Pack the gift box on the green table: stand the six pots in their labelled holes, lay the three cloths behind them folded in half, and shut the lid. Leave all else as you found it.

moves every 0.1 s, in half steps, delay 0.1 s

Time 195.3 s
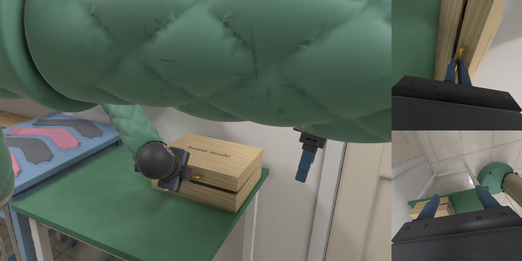C522 R560586406488599506454500411086e567507278 L495622462533559573527420553008e401529503

L495510496500500503500
L495510496
L495508496
hold
L496504498
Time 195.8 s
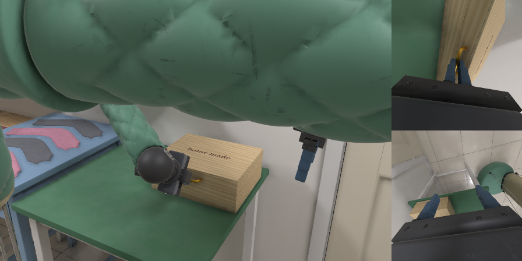C522 R560586406488599506454500411086e567507278 L495624461532559574527420553008e402531502

hold
hold
L496500498498500501514
L496498498
L497496500
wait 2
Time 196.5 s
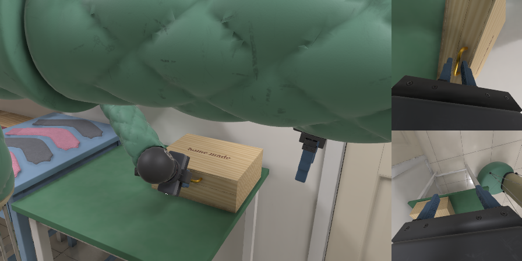C522 R560586406488599506454500411086e567507279 L495625461532560573527420553022e402531502

hold
hold
R497496500500500500505 L494488489500500500503e509494495
R497496500500500500512 L488480479500500500505
L483470465
